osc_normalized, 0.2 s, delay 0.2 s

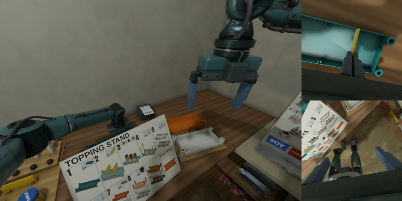R 383 -163 1264, 0 0 -100, 0 -100 0, 110. L 600 179 900, 15 8 -99, 55 -83 2, 3. Base. Camera 119 1 1432, 86 1 -51, 1 -100 0

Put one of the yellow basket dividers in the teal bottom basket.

[0.000, 0.000, 0.000, 0.000, 0.000, 0.000, -1.00, -0.001, -0.004, -0.053, 0.011, 0.003, -0.001, 0.73, 0.000, 0.000, 0.000]
